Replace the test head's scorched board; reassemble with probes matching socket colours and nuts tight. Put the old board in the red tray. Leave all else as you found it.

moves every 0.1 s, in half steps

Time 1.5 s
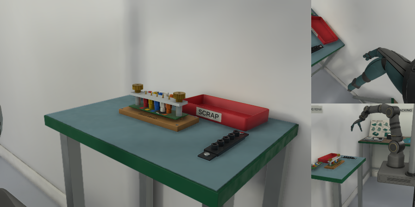C516 R567493331500600500562500579081t513490603i518589604m503590605e478451290

hold
B501505499
B503518495
B505534491
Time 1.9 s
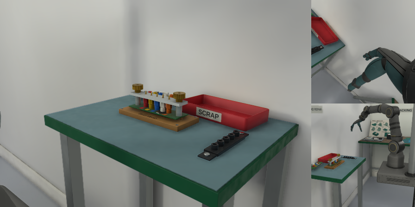C516 R565493333500600500562500578081t513490603i518589604m503590605e476451292

B507547487
B508551486
B508548487
B506537490
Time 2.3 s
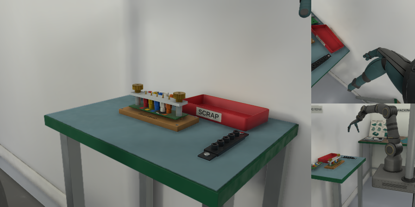C516 R553493344500600500565500576081t513490603i518589604m503590605e463451305

B504521494
hold
hold
hold
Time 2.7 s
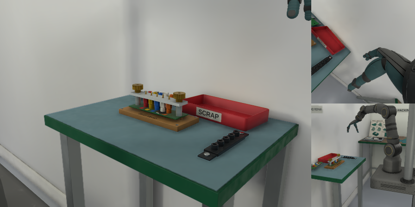C516 R552493346500600500566500575081t513490603i518589604m503590605e460451309

hold
hold
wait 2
R500506500
R500520500e500518500
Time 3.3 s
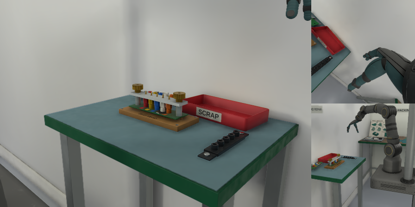C516 R552494346500600500566500575081t513490603i518589604m503590605e460451309

R500536500e500536500
R503544501e500550500
R503540501e500546500
R503526501e500530500
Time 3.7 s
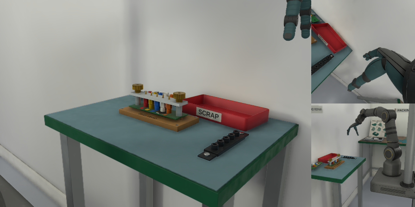C516 R552500346500600500566500575081t513490603i518589604m503590605e460457309

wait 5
R500500500i501500500
Ri502500500m501500500
Rm502500500
hold
hold
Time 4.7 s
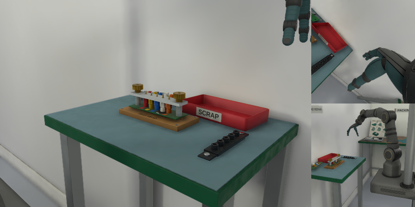C516 R552501346500600500566500575081t513490603i520589604m505590605e460459309

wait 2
R494504510500504500500t500501500i500496501m500498500
R484506521500512500500t500507501i500490501m500493500
R467512541500522500500t500512501i500486501m500488500
R451518558500534500500t500513501m500488500
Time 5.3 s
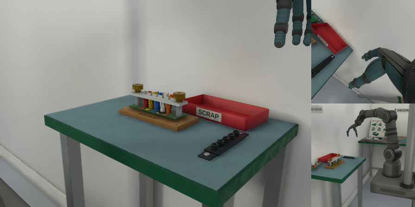C516 R549502349500600500570500571072t513496604i520579606m505583605e457458309

R439524571500540500500t500505500i500496500m500495500
R435524577500544500500t500504500i500498500m500495500
R435524579500546500500t500514500i500493500m500493500
R434524582500546500500t500502500i500499500m500498500
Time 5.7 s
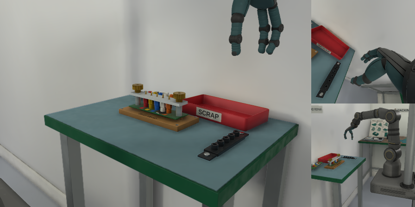C516 R539506361500600500585500552055t513506605i520572606m505574605e449457307

R433526580500546500500t500512499i500495500m500494499
R433526580500546500500t500495500i500503500m500502500
R435524579502546499500t500495500m500502500
R435524579502548499500
